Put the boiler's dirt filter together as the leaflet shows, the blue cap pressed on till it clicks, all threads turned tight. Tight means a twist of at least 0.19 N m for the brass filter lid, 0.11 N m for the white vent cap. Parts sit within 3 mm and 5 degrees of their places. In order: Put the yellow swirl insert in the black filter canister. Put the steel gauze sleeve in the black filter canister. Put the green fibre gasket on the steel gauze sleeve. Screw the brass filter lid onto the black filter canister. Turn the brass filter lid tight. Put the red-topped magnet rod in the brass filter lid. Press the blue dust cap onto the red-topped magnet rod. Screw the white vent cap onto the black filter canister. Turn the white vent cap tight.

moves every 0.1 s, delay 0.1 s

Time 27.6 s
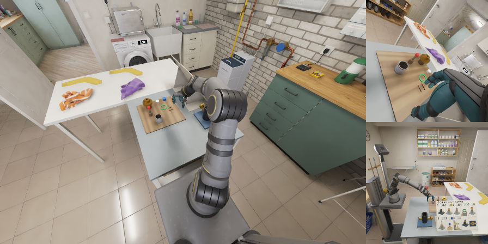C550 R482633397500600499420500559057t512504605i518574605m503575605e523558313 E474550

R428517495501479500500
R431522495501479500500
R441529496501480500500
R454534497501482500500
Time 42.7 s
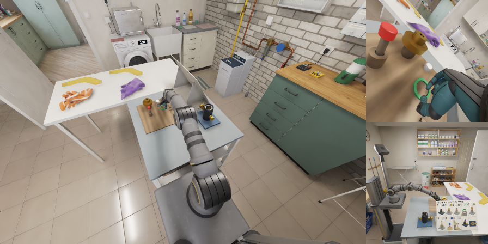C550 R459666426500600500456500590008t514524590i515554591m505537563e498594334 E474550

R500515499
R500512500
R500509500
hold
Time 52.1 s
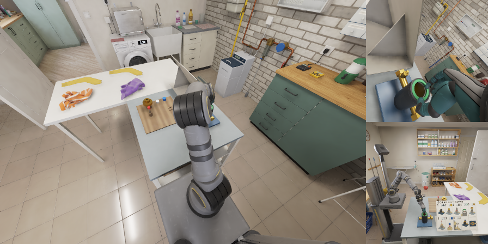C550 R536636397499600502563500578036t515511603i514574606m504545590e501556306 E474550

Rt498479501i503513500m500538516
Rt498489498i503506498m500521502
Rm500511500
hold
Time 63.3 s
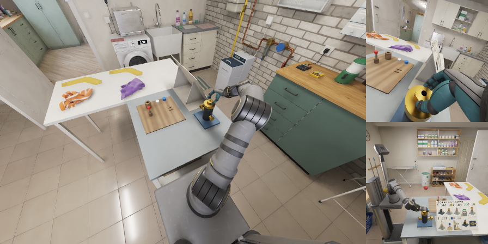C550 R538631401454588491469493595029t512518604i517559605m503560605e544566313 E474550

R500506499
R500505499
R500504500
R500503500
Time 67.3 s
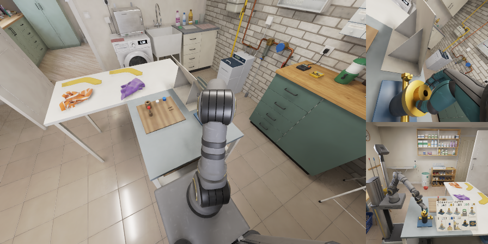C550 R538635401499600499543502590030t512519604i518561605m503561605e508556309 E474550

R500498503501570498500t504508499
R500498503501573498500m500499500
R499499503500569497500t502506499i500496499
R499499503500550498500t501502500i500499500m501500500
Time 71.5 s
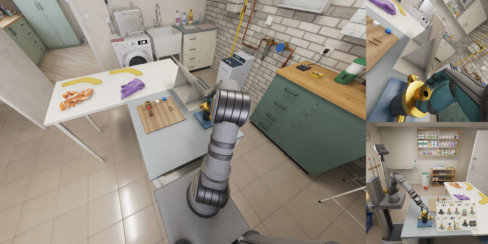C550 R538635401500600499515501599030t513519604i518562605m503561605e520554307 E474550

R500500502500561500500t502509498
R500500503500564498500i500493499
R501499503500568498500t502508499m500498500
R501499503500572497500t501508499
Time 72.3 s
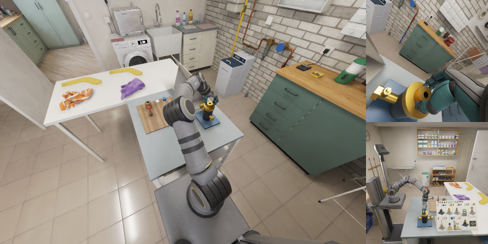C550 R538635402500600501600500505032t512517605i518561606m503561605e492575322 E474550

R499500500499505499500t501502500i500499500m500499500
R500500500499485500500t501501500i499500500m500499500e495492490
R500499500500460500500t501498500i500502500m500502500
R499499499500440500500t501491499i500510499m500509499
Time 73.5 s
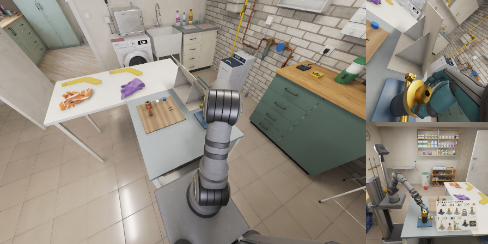C550 R538636401501600498498502600049t513509604i518570605m503570605e524554307 E474550

R501496501501428502500t500504500i500498500m500499500
R501496501501426502500t500509500i500495500m501497500
R501497501501426502500t500502500i500498500m500497500
R502498500501428502500t500504500i500496500m500498500
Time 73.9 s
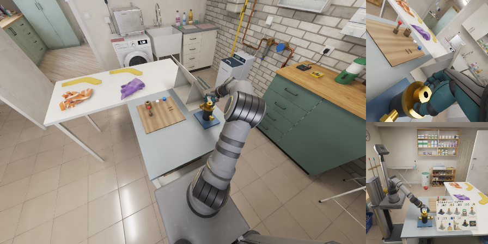C550 R537635401502600500427501568040t513514604i518566605m503568605e539564314 E474550

R503500499500446502500t500509499i500493500m500496500
R503501499500467501500t500512498i500492499m500496499
Rt500515497i500492498m500495499
R499500500499496500500t500515497i499491498m500496499
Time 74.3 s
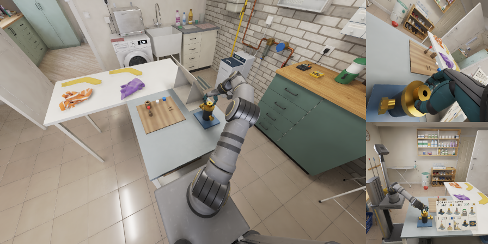C550 R538635401500600501404500526032t514518604i518562605m503563604e544576322 E474550

R498500500499517500500
R498500500500541501500t500517496i499488497m500495499
R498499500500561500500i500488498
R498500501500571500500t501518496
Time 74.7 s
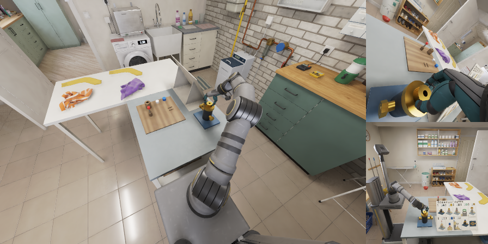C550 R538635401501600500417500556030t513518604i518561605m503561604e542567316 E474550

R498500501500574500500t502518496m500497500
R499501501501574500500t503517496i499490498m500498500
R499501501501570500500t504515497i499492498m500499500
R499501502501564501500t504513498i499494499
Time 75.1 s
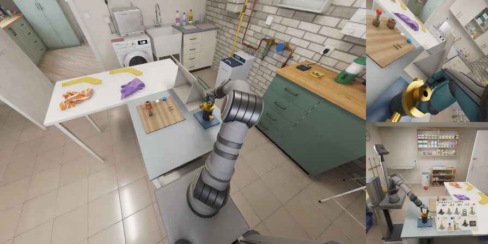C550 R538635401501600499483501599030t511518604i518560605m503561604e529555307 E474550

R499501502501560501500t504510498i500495499m501500500
R499501502501560500500
R500501503501561499500
R500500503501565499500t504511498i499492499m500498500
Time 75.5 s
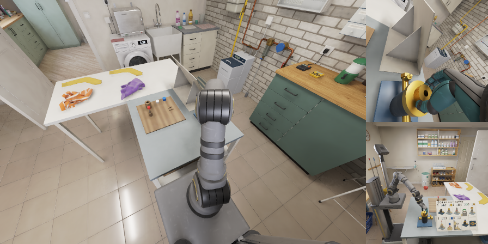C550 R538635401499600499548502588031t512518604i518562605m504562605e509556309 E474550

R501499504501569498500t504513497i499490498m500497499
R501499503501573498500t504515497
R501499503501572498500t503512498i500492499
R500500502501555498500t501505499i500498499m500499500
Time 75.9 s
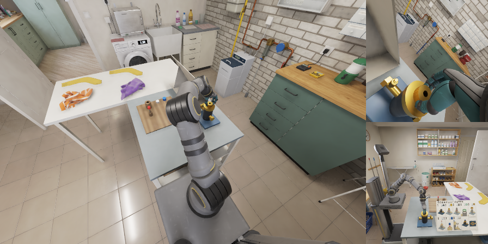C550 R538635402499600500596501529031t512517604i518560605m504561604e493569318 E474550

R500500502500533498500t500501500i500501500m500501500
R500500502500515499500t501499500i500502500m500502500
Rt502499500i500502500m500502500
R501500501500503500500t501498500i500502500m500502500
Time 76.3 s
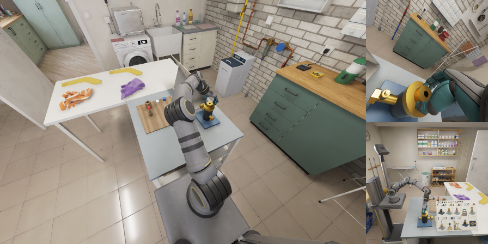C550 R538635402500600501600500500034t512516604i518563605m503563604e493576324 E474550

Rt501496500i500504500m500504500
Rm500503500
Rt500497500i500503500
hold
Rm500501501
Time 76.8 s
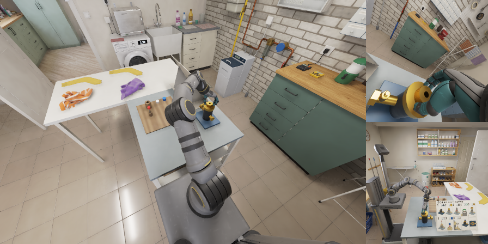C550 R538635402500600500600500499043t513512604i518567605m503568605e493576324 E474550

hold
hold
R501500500
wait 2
R501499500500478500500t500497500i500503500m500502500
R500499500500455500500
R499499499500435500500
R498501498500429500500
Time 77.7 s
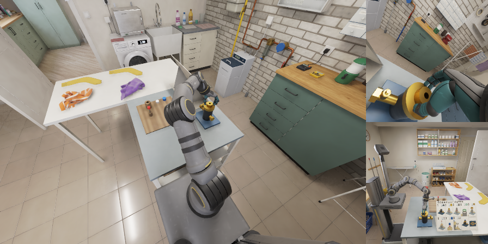C550 R539635402500600500597500526047t513510604i518569605m503569605e494568317 E474550

R499501498500430500500
R499501499500433500500
R499499499501437500500
R500497500501440499500
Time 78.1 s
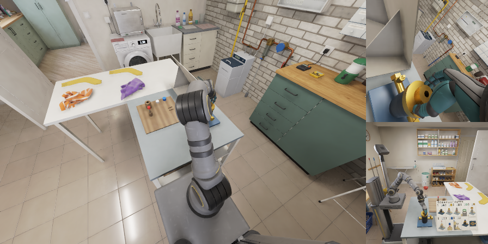C550 R538636402500600498551502586048t513509604i518570605m503569605e510556309 E474550

R500497500502442500500
R501496500501438500500
R501496500501433501500t500502500i500497500m500498500
R501496501501428502500t500505500
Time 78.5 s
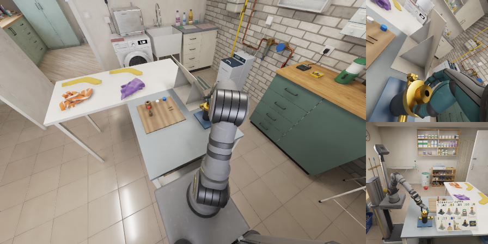C550 R538636401502600498487502599048t513509604i518570605m503569605e530556307 E474550

R501496501501426502500t501510500i500494500m500497500
R502497501501426502500t500502500i500498500
R502499500500430502500t500503500i500497500m500498500
R503500500500448502500t499509498i500494499m500496499
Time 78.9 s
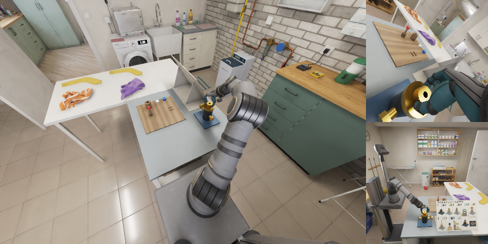C550 R538635401502600500419501558039t514514604i518565605m503567605e543569317 E474550

R502501499499469501500t500512498i500492499m500495499
R501500499500487501500t501516497i499490499m500494499
R500500499500499500500t500515497i499489498m500495499
R499500500500520501500t501516496i500487497m500494499
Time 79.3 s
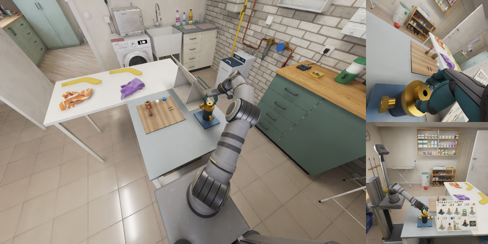C550 R538635401501600501403500525031t514519604i517563605m503562605e545577322 E474550

R499500500500544500500t501517496i500486497m500494499
R498500500500562500500i500487497
R498500500500571500500t502516496i499489498m501496499
R499500501500573501500t502514497i499491498m501497499
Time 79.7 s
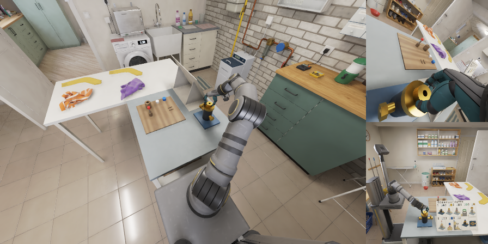C550 R538635401501600500424500565029t512519604i518561605m503560605e540563312 E474550

R499501501500573501500t503512498i499493499m501498500
R499501501500569500500t504510498i499494499m500498500
R499501501501563500500t504509499m500498500
R499501502501559500500t504508499i499495499
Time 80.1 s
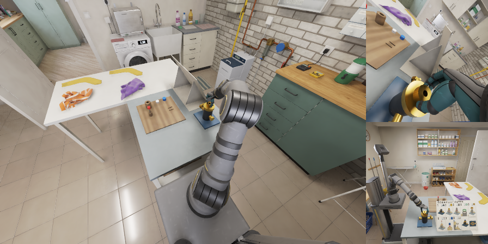C550 R538635401500600499494501600030t511519604i518561605m503561605e525554307 E474550

R499501502501559500500m500498499
R499501503500561500500t504507499e428519516
R500500503500565498500m500499500
R500498504500569498500t504508499
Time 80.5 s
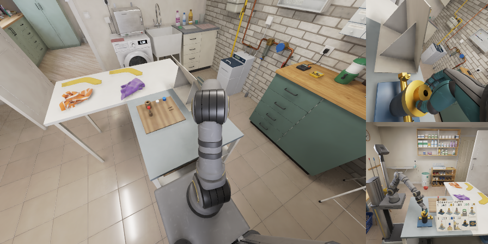C550 R538636401498600499557502582030t512518604i518561605m503561605e504558311 E474550

R500498504500572497500t504510498i499494499m500499500
R500498504500570497500t503508499i500496500
R499499503500552497500t501503500i500499500
R499499502500531498500t500501500i501501500m500501500
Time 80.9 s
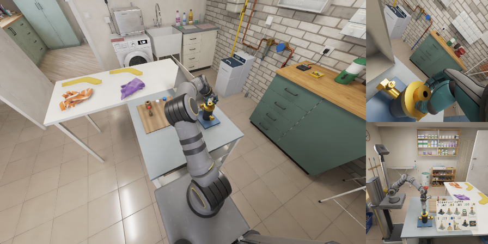C550 R539635402499600500598501518031t512516605i517560605m503561605e493573322 E474550

R499500501500513499500t501500500i500502500m500501500
R500500501500502499500t501502500i500501500m500499500
R500500501499480500500t501501500i500501500m500500499
R500499501499456500500t502498500i500504500m500504500
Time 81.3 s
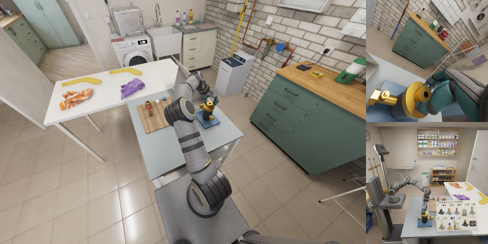C550 R538635402500600501600500501034t511515605i518562605m503562605e492575323 E474550

R499499499499437500500t502492500i500508500m500509500
R499500498500430500500t501492499
R498501498500430500500t500494499m501504500
R499501499501434500500t500499500
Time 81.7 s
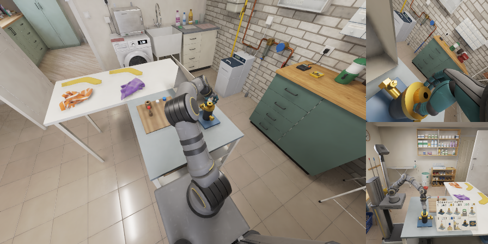C550 R538635402499600499579501562048t513509604i518569605m503570605e500560312 E474550

R499499499501437499500
R500497499501440499500
R500496500501441499500
R500496500501438500500
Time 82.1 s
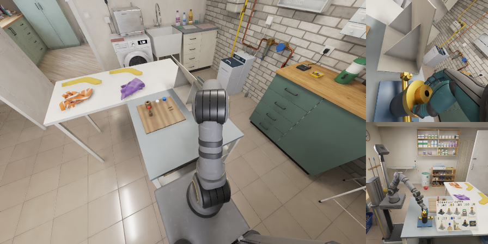C550 R538636401501600499520501598048t513509605i518570605m504570605e521554307 E474550

R500496501501433501500t500503500i500497500m500498500
R501496501501428502500t500505500m500499500
R501496501501426503500t500502500i500498500m500498500
R502497501501425502500t500503500i500498500
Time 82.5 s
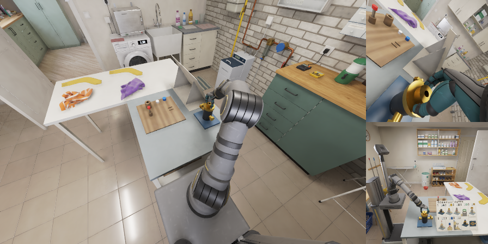C550 R538635401502600499449502586044t513512605i518567605m504569605e538561311 E474550

R502499500500429502500t500508499i500494500m500497500
R503500499500448501500t500504500i500495500m500496500
R502501498499470501500t500504500i500495500m500495500
R501500499499487501500t499498500i500499500m500495500
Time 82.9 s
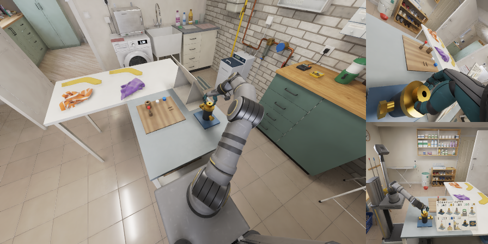C550 R538635401501600501405501531036t513516604i518563605m504565605e545575321 E474550

R500500499499494500500t499500500m500498500
Rt500505499i500496499
R500500500500499500500t501509499i500494499
hold
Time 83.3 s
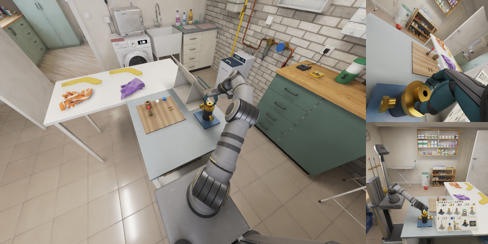C550 R538635401501600500403501524033t513517604i518562605m504562605e545577323 E474550

Rt500508499i500494500m500498500
Rt500508499i500493499
Ri499492499
Rt500510498i499492498m500498499
Rt500511498i499491498m500497499
Rt500510498i500492498
Rt500509498i500493499m500498500
R499500501
hold
Rt500508499
hold
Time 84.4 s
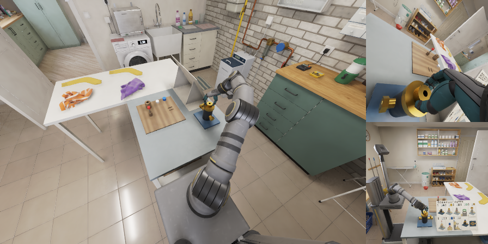C550 R538635401500600500403500524031t513517605i518561605m504561605e545577323 E474550

hold
R499500501500522500500m500499500
R499500501500545500500i500494499
R499500500500565500500t500508499i499495499
R499501500500572500500
R499501501501574500500t501508499m500500499
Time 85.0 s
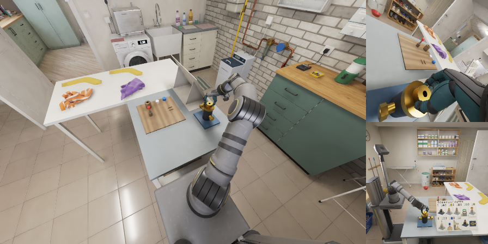C550 R538635402501600500424501565031t512516605i518560605m504561605e540563313 E474550

R499501501501573500500t502507499i499497500
R500501501501568500500
R500501502501563500500t502507499
R500500502501559500500t502507499i500495499m500499500
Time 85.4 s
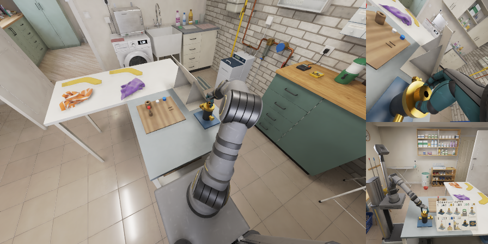C550 R538636401500600499494501600031t512518605i518561606m504562604e525554307 E474550

R500500503501558500500i500494499
R501499502500558499500
R501499503500563498500t502507499m500498500
R501498503500567498500
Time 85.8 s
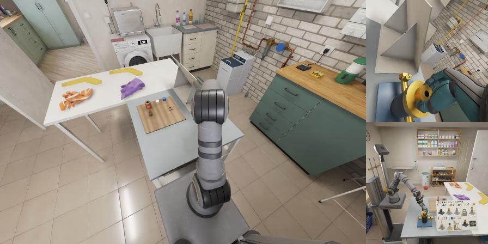C550 R538636402498600500556502583031t512518605i518561606m504562605e505558310 E474550

R501498503500572497500
R501498502500571497500t501506499i499496499m500499500
R500499501499554498500t500503500i500499500m500500499
R500499500499532498500t500501500i500501500m500501500
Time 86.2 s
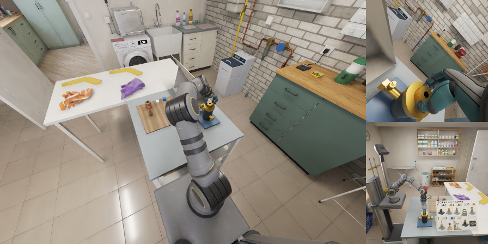C550 R538635402499600501598501520031t512517605i518560605m504561605e493573321 E474550

R500499500499514499500t501500500i500502500m500501500
R500499500499503499500i500501500
R500500500500482500500t501500500i500501500m500501500
R499500500500458500500t501497500i500503500m500503500
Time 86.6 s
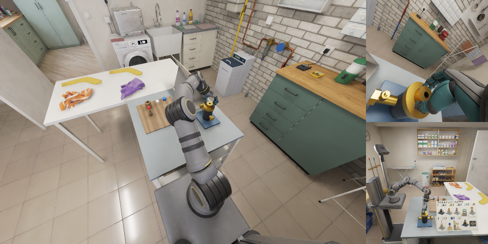C550 R538635402500600501600500501034t512516605i518562606m504562605e493575323 E474550

R499500499500439500500t501491499i500509500m500508500
R499500498499430500500t500491499i500508500m500506500
R499501498500431500500t500495500i500505500
R499500499500433500500
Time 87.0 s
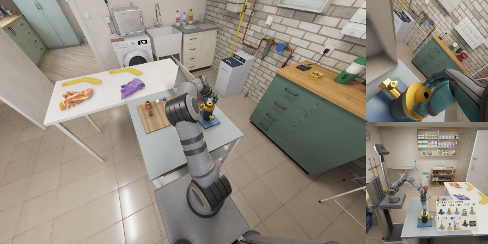C550 R538636402499600499580501560048t513508604i518569606m504569605e500560312 E474550

R499499499501438499500t500501500m500501500
R499497499501441499500
R500497500501443499500
R501497500501440500500
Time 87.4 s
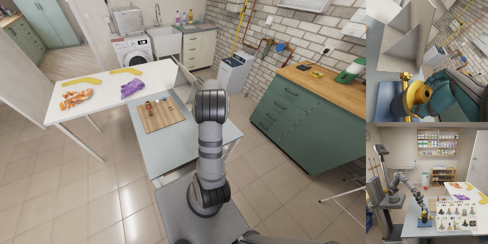C550 R537636401501600499523501597048t513509604i518570606m504570605e520554307 E474550

R501496501501435501500t500502500i500499499m500499500
R501496501501430502500t500503500
R501496501501427502500t500508500i500496500m500498500
R502497501501425502500t501513499i499492500m500496500
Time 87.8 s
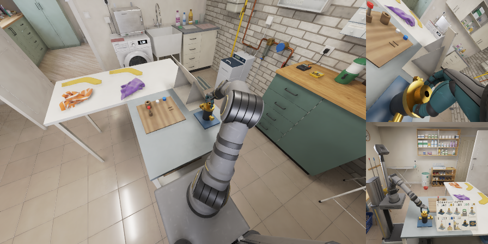C550 R537636401502600499453502588046t513511604i518569605m504569605e538560310 E474550

R502499500500427502500t500501500i500499500m500499500
R503500499500444502500i500496500m500495500
R502501499499466501500i500496500
R501500499499484501500m500496500
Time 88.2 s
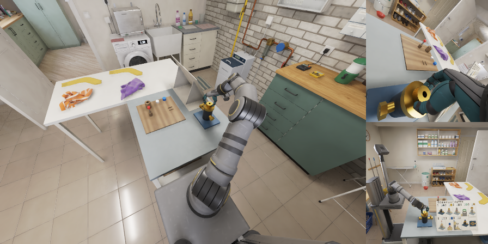C550 R538635401501600501406500533039t514513604i518564605m504565605e546575321 E474550

Rt499500500i500499500
R500500500500515500500t500506500i500498500
R499500501500539500500t500512499i500494499m500498500
R499500500500560500500t501519496i500489498m500495499
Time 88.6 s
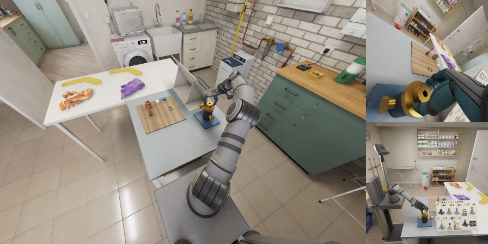C550 R538636401500600501405500532034t513515604i518561605m504563605e545573319 E474550

R499499499500570501500t502519496i499488498m500495499
R499500500500573500500t503519495i499488497m500495498
R498500500500574500500t504517496i499489497m500496499
R498500501501570500500t505514497i500491498m500497500
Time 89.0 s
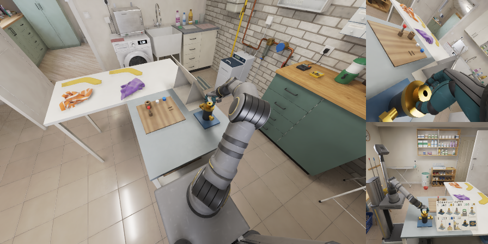C550 R538636401501600499453501588030t511517604i518560605m503559604e535558308 E474550

R498500501501564500500t505512498i500492498m500498500
R498500502501559500500t504510498i499492499m500498500
R498501502501558500500t504509499i499493499m500499500
R498500503501558500500
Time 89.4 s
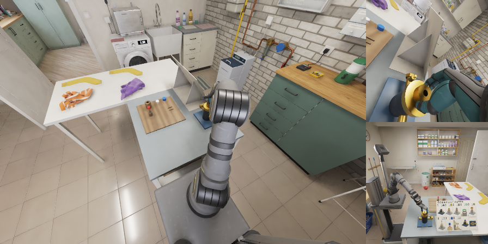C550 R538636401499600499523501597030t511517604i518561605m503560605e516554308 E474550

R499500503501562499500t504509499i500494499
R499499503500567498500t504508499
R499499504500571498500
R499499504500573498500t503507499
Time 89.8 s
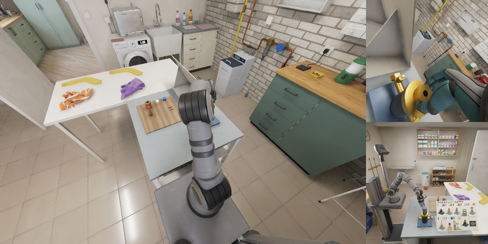C550 R538636402498600500580502560031t512516604i518560605m503560605e497563315 E474550

R499499503500558498500t502504500i500498500m501500500
R499500502500537498500t500501500i500501500m500501500
R499500502499517499500t501500500i500502500m500501500
R499500501499507499500t501499500i500503500m500502500
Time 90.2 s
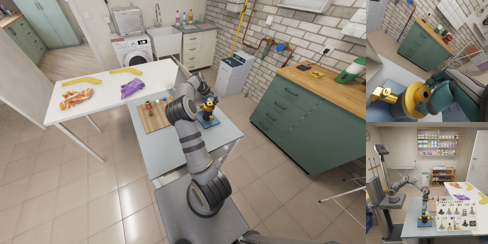C550 R538636402500600501600500503033t511515605i518560605m503561605e494575323 E474550

Rt501498500i500503500m500502500
Rt500496500i500505500m500504500
R500500500500501500500t501497500i500505500m500505500
hold
